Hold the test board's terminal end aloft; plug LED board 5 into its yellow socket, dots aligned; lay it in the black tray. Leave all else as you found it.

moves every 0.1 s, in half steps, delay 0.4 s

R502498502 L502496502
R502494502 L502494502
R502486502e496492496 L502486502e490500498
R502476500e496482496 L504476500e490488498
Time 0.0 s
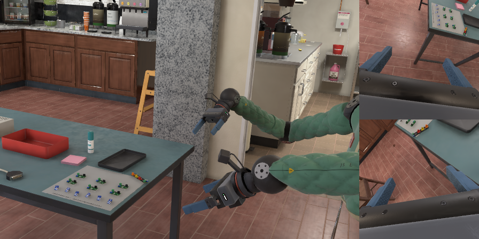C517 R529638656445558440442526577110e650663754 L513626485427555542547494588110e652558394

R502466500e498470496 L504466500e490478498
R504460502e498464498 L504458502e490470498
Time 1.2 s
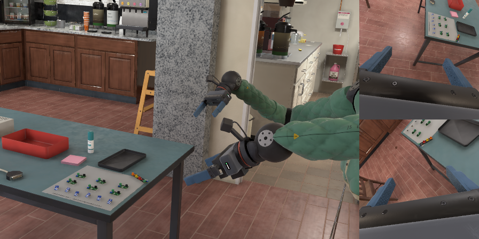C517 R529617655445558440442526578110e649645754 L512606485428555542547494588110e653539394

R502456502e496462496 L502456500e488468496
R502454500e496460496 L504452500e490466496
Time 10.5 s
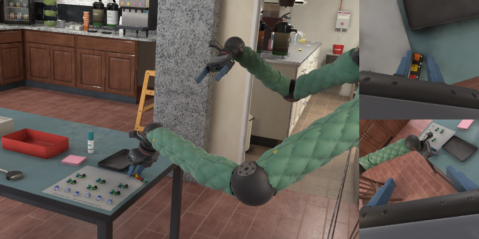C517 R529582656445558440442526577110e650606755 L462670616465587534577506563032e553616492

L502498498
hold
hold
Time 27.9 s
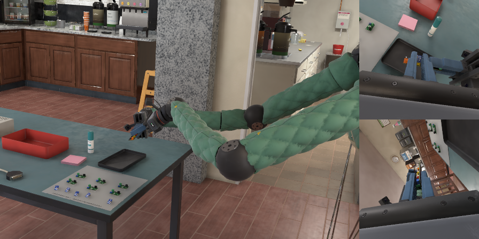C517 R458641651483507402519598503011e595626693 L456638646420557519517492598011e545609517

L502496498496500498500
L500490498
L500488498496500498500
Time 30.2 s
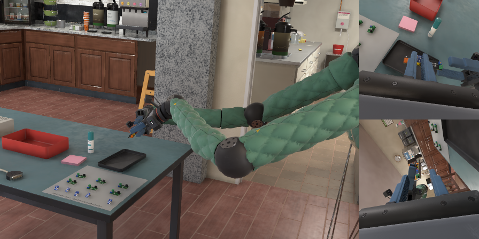C517 R460639663482504402518598500044e596625697 L455636646420557518518494598011e544608517

L478576494500516508500
L490562496500510504500
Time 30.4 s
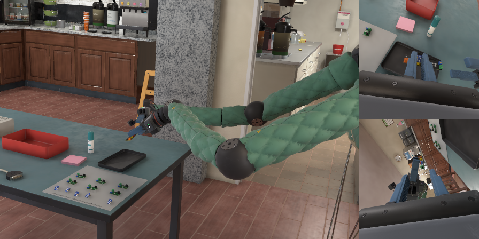C517 R461639668482503402518598500044e596624699 L453640646420555524526496597011e545608515

L498544496
L502520498
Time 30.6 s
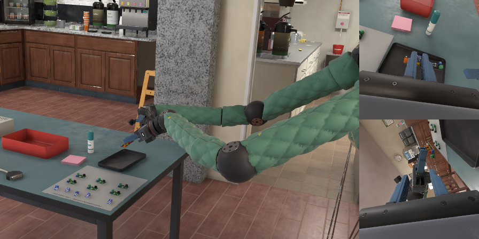C517 R461639668482504402518598500044e596623700 L449649645420552530535498594011e546610514

hold
hold
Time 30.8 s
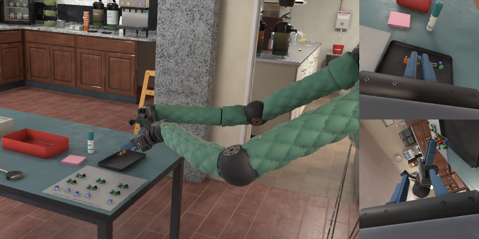C517 R461639668482504402518598500044e596623700 L446657645421550534539499592011e547612514

hold
hold
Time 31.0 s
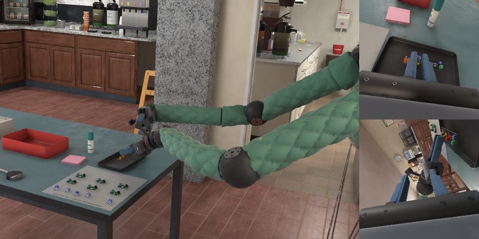C517 R461639669482503402518598500044e596623700 L446661645421550535540499592011e548614514

hold
hold
R502496496
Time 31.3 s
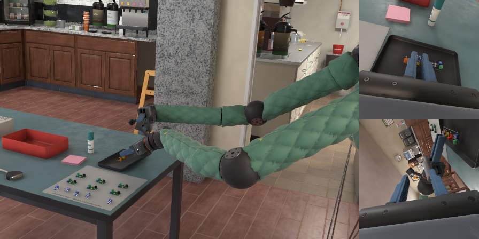C517 R461639668482504402518598500044e596623700 L446661645421550535540499592011e548614514

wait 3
L502500498
L502504498
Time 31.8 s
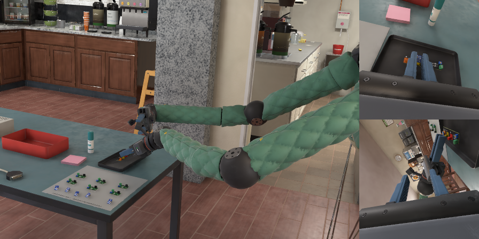C517 R461639668482504402518598500044e596623700 L446661645421550535540499592011e548614514

L502508498
L500508498
L500506498
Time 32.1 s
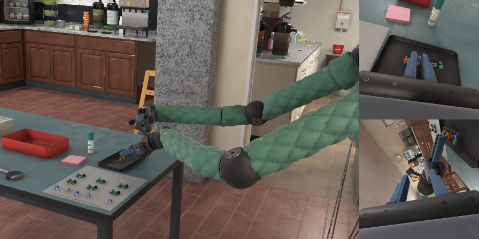C517 R461639668482504402518598500044e596623699 L446661645421550535540499592011e548614514

L502504498
R504494498 L502504498
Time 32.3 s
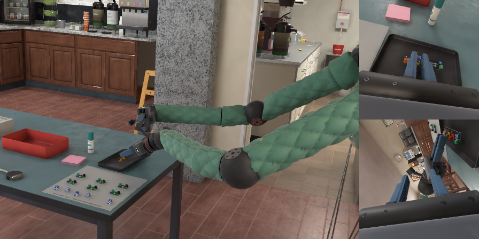C517 R461639668482504402518598500044e596623699 L446663645421550535540499592011e548615514

L502502498
L502502498
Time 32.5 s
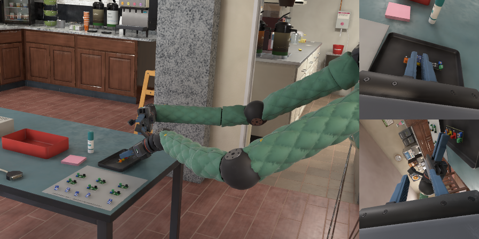C517 R461639668482504402518598500044e596623699 L446664645421550535540499592011e549615515

L502502498
L502502498
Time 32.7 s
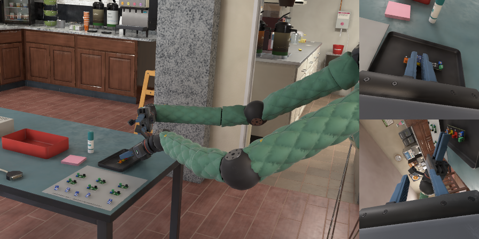C517 R461639668482504402518598500044e596623699 L446665645421550535540499592011e549615515

R504496496 L502496498
hold
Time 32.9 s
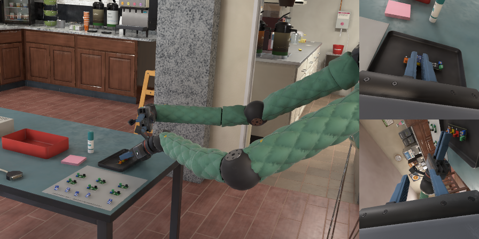C517 R461639668482504402518598500044e596623700 L446665645421550535540499592011e549616515

hold
hold
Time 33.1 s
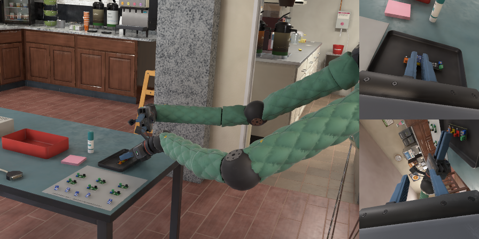C517 R461639668482504402518598500044e596623700 L446665645421550535540499592011e549616515

hold
hold
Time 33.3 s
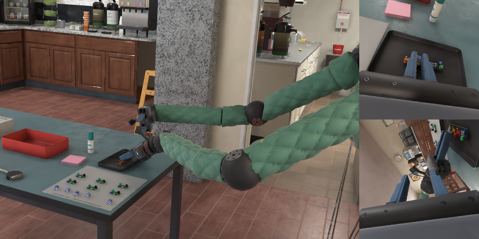C517 R461639668482504402518598500044e596623700 L446665645421550535540499592011e549616515

L502496498500500500510
L502496498500500500504
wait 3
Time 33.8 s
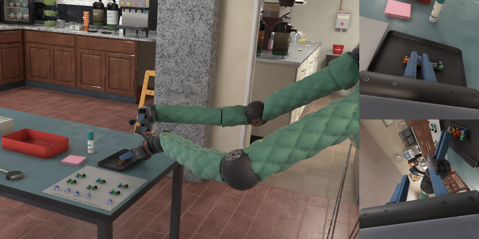C517 R461639668482504402518598500044e597624700 L446665645421550535540499592011e549616515

hold
hold
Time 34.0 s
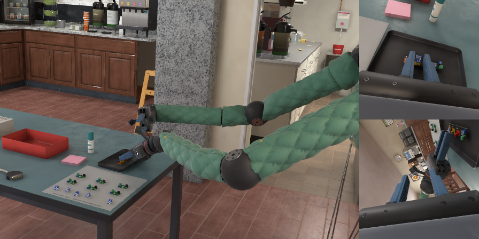C517 R461639668482504402518598500044e597624700 L446665645421550535540499592021e549616515

L502492498
L502486498
L502478498
L502478498
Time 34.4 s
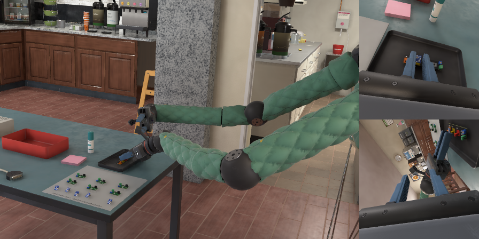C517 R461639668482504402518598500044e597624700 L446665645421550535540499592015e549616515

hold
L502494498
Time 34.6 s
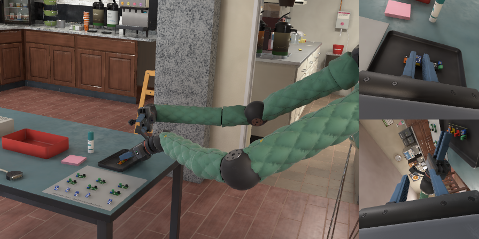C517 R461639668482504402518598500044e597624700 L446665645421550535540499592015e549616515

hold
hold
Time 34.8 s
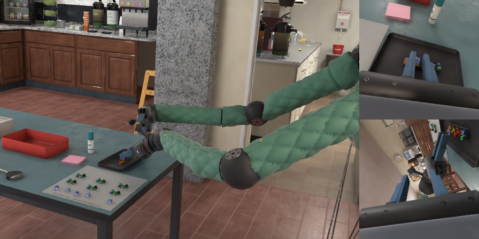C517 R461639668482504402518598500044e597624700 L446663645421550535540499592015e548615515

L506476496500500500540
L514452492500500500540
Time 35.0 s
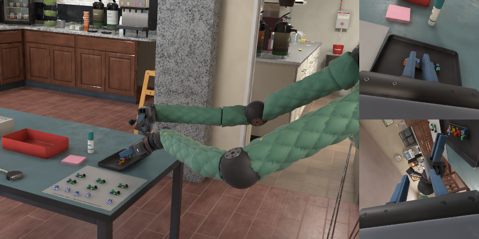C517 R461639668482504402518598500044e597624700 L446662645421550535540499592015e548614514

R504494498 L526428483500500500540
L540418477500500500540
L542424475502500500532
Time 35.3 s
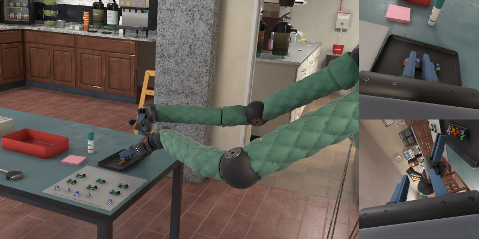C517 R461639668482504402518598500044e597624700 L446662645421550535540499592015e548614514

R502496498 L538440477
L522468486500500500500
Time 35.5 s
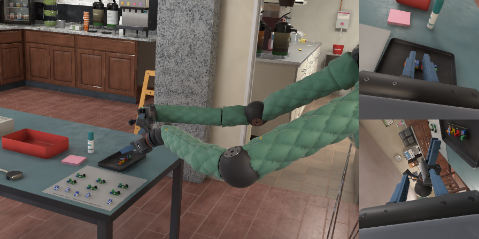C517 R461639668482504402518598500044e597624700 L448656644421550535540499592027e547613512

hold
hold
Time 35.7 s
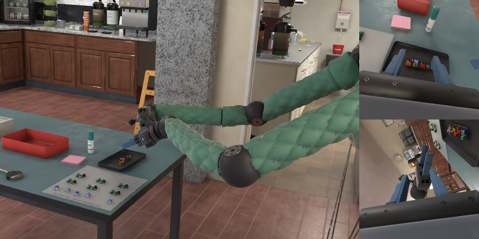C517 R462639668482504402518598500044e597624700 L452647642421550535540499592066e546610507

hold
L502496498
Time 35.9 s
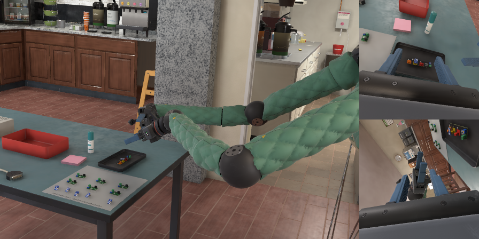C517 R462638668482504402518598500044e597624700 L456642640421550535540499592070e546608503

hold
hold
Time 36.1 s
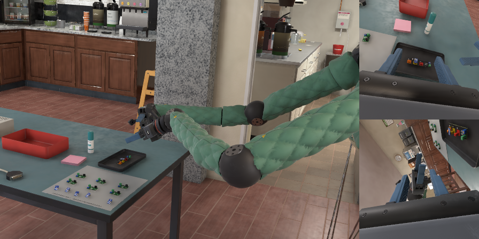C517 R461639668482504402518598500044e596623700 L456642639421550535540499592070e546608502

L502496498
L502496498
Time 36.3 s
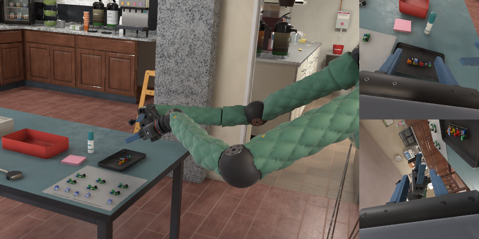C517 R461639668482504402518598500044e596623700 L456642640421550535540499592070e546608502

hold
hold
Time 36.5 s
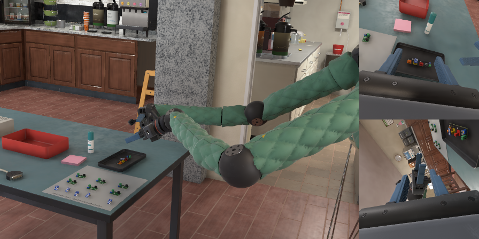C517 R461639668482504402518598500044e596623700 L456642639421550535540499592070e546608502

hold
hold
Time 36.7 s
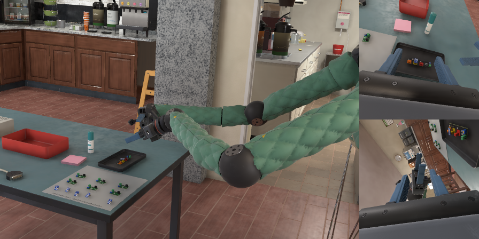C517 R461639668482504402518598500044e597623700 L456641639421550535540499592070e546608502

hold
hold
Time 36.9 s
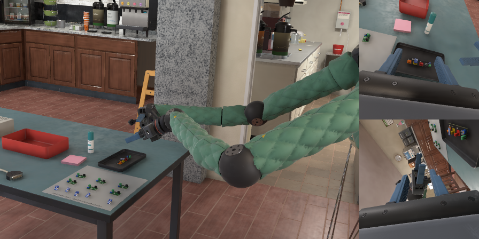C517 R461639668482504402518598500044e597623700 L456641639421550535540499592070e546608502

done
